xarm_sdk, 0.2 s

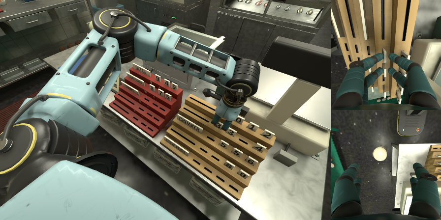R 376 -426 340, 0 0 -100, 0 100 0, 112, tips 19 -66 131, 19 66 131, -19 66 131, -19 -66 131. L 487 84 163, 21 0 -98, 98 1 21, 10, tips 19 13 131, 19 -13 131, -19 -13 131, -19 12 131. Base. Head 39 50. Camera 113 47 599, 50 40 -77, 63 -78 0
right.set_servo_cartesian([375.5, -426.0, 339.5, 179.9, -0.1, 180.0])
right.set_gripper_position(850)
right.move_thumb(18.6, -65.8, 131.2)
right.move_index(18.6, 65.7, 131.2)
right.move_middle(-18.6, 65.7, 131.2)
right.move_ring(-18.6, -65.7, 131.2)
left.set_servo_cartesian([487.0, 84.2, 162.8, 168.0, -0.1, 90.4])
left.set_gripper_position(73)
left.move_thumb(18.6, 13.0, 131.2)
left.move_index(18.6, -12.8, 131.1)
left.move_middle(-18.6, -13.0, 131.0)
left.move_ring(-18.6, 12.5, 130.9)
base.move(0.0, 0.0, 0.0)
head.move(39.0, 50.1)

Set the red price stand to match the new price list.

right.set_servo_cartesian([375.5, -425.9, 339.6, 179.9, -0.1, 180.0])
left.set_servo_cartesian([486.8, 84.7, 152.8, 168.3, -0.6, 90.4])
left.set_gripper_position(74)
left.move_thumb(18.6, 12.8, 131.2)
left.move_index(18.6, -12.9, 131.0)
left.move_middle(-18.6, -13.7, 130.8)
left.move_ring(-18.6, 12.8, 131.1)
base.move(0.0, -0.2, 0.0)
